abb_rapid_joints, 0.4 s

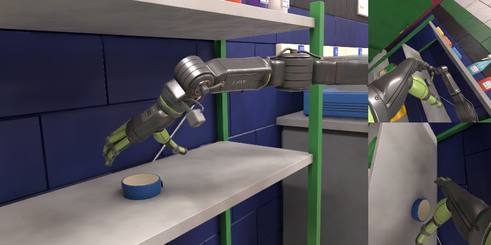R joints 93 19 -94 37 -125 70 -157, 720 -317 957, -9 -47 -88, 99 -13 -3, 96, tips 15 -36 106, 21 130 107, 4 130 109, -13 131 105, -31 125 83. L joints 22 16 -4 144 49 -67 94, 404 58 1139, 16 -99 6, -99 -16 3, 96, tips 15 12 123, 21 -106 124, 4 -106 125, -13 -107 122, -28 -104 102. Torso joints 365. Camera 853 382 1151, -30 -94 -15, -95 31 -5
T_ROB_R: MoveAbsJ [93.0,18.5,-93.9,37.5,-125.5,69.7,-156.5], vmax, fine, tool0;
T_ROB_R: g_MoveTo 96.0;
T_ROB_R: Set_thumb [14.6,-36.5,106.3];
T_ROB_R: Set_index [21.0,129.8,107.4];
T_ROB_R: Set_middle [3.6,130.4,108.5];
T_ROB_R: Set_ring [-12.9,130.8,104.5];
T_ROB_R: Set_little [-30.8,125.3,83.0];
T_ROB_L: MoveAbsJ [22.1,16.4,-3.6,144.1,48.5,-66.8,94.1], vmax, fine, tool0;
T_ROB_L: g_MoveTo 96.0;
T_ROB_L: Set_thumb [15.0,11.9,123.1];
T_ROB_L: Set_index [21.1,-105.6,124.2];
T_ROB_L: Set_middle [4.0,-106.2,125.3];
T_ROB_L: Set_ring [-12.6,-106.9,121.5];
T_ROB_L: Set_little [-28.2,-104.4,102.2];
Set_torso [365.3];

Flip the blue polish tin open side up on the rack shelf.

Stop;
